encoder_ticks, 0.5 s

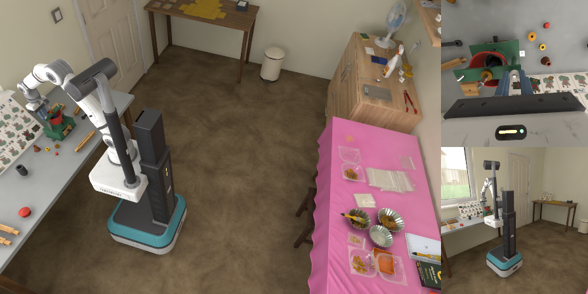R joints 8 31 97 0 52 -8, 606 -78 195, 0 0 -100, 0 100 0, 19. Torso joints 486. Base. Camera -667 831 1441, 12 -63 -77, -96 -27 7
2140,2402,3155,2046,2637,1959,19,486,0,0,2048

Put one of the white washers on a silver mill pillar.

2139,2411,3161,2046,2624,1959,0,486,0,0,2048
